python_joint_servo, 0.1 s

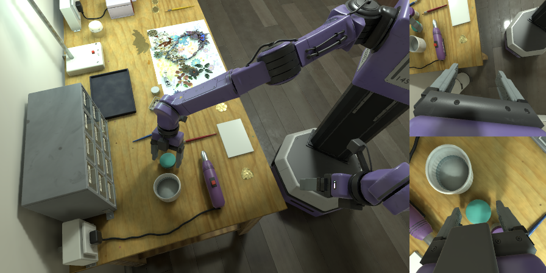R joints 95 23 -43 50 -118 62 77, 582 -608 35, 41 7 -91, 17 -98 0, 80. L joints 99 -4 84 58 93 90 -124, 513 -154 228, -15 -36 -92, -43 86 -27, 84. Torso joints 715. Camera 823 -310 858, -41 -24 -88, -49 87 -1
right.servo_j([1.666, 0.404, -0.757, 0.879, -2.054, 1.089, 1.343])
right.gripper.move(0.080)
left.servo_j([1.722, -0.061, 1.465, 1.010, 1.616, 1.562, -2.162])
left.gripper.move(0.084)
torso.move(0.715)

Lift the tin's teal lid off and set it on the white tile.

right.servo_j([1.657, 0.407, -0.755, 0.869, -2.052, 1.088, 1.345])
right.gripper.move(0.040)
left.servo_j([1.606, -0.011, 1.527, 1.083, 1.633, 1.377, -1.941])
